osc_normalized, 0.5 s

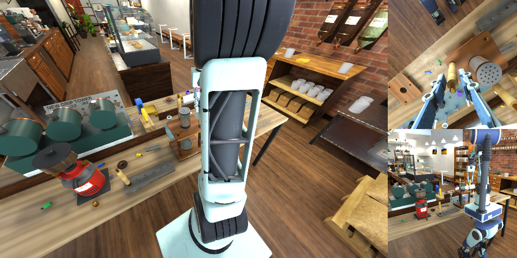R 423 -218 347, 1 0 -100, 41 91 0, 32. Base. Head -32 45. Camera -11 92 723, 60 -37 -71, -52 -85 0

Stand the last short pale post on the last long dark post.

[0.001, 0.000, 0.150, 0.000, 0.000, 0.000, 0.51, 0.000, 0.000, 0.000, 0.000, 0.000]
